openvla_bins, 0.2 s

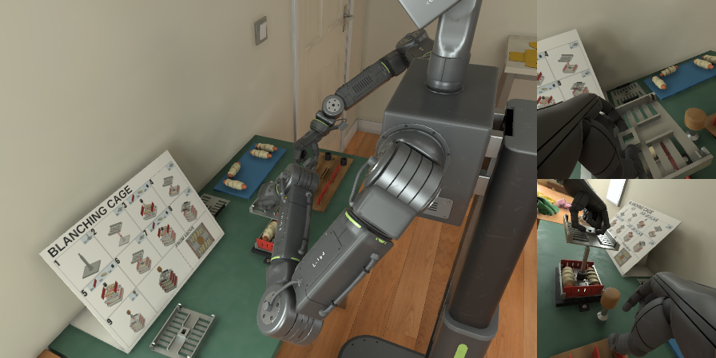R 116 -34 1256, 4 97 26, -94 12 -32, 20, tips 12 17 104, 13 62 106, 5 36 62, -8 34 56, -18 33 50. L 24 63 1093, 23 50 84, 91 21 -37, 9, tips 15 -23 91, 15 -53 92, 5 -37 53, -8 -36 47, -18 -35 43. Base. Camera 855, -5 -80 -59

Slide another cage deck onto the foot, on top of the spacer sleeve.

128 128 128 128 128 128 63 128 128 128 128 128 128 128 128 128 128 128 128 128 128 128 129 131 132 128 128 128 0 128 128 128 128 128 128 128 128 128 128 128 128 128 128 128 128 128 128
